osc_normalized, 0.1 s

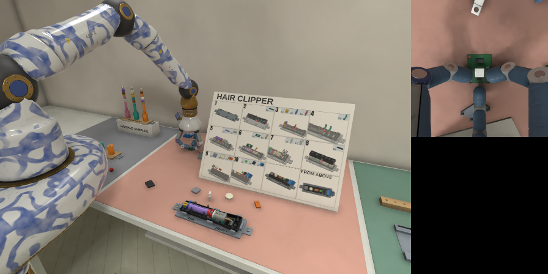R 583 -91 5, 1 0 -100, 60 -80 0, 21, tips 0 -19 133, 16 9 133, -16 9 132. Base. Camera -147 -520 467, 81 40 -44, 44 -90 -2

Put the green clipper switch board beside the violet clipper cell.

[0.000, 0.000, 0.000, 0.000, 0.000, 0.000, 0.79, 0.000, 0.015, 0.000, -0.021, -0.011, -0.001, 0.013, -0.006, 0.000, 0.000, 0.000, 0.000]
